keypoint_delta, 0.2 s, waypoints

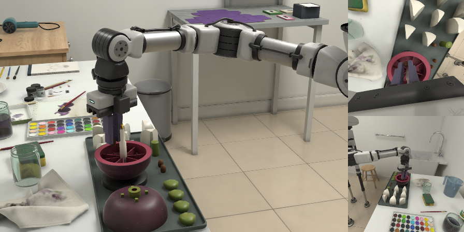R -147 462 1034, -4 100 5, 71 -1 70, 13. Camera 568, 0 37 93, 100 1 0

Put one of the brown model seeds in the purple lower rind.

R502513498500500507493500501
